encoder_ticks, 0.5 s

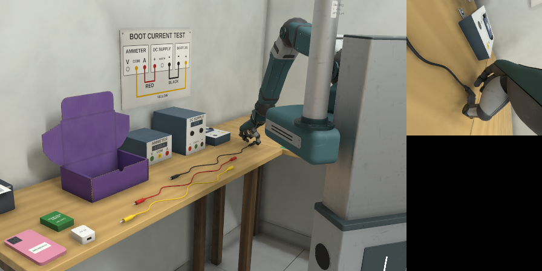R joints 4 71 80 -14 -38, 731 -50 11, 18 -38 -91, 90 43 0, 13, tips 17 27 106, 17 67 108, 6 43 74. Torso joints 739. Base. Camera -821 677 544, 91 -30 -28, -30 -95 3
2088,2856,2957,1885,1618,13,17,27,106,17,67,108,6,43,74,739,0,0,2048

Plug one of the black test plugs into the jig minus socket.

2088,2879,2937,1880,1618,9,17,32,106,17,62,107,6,43,74,739,0,0,2048
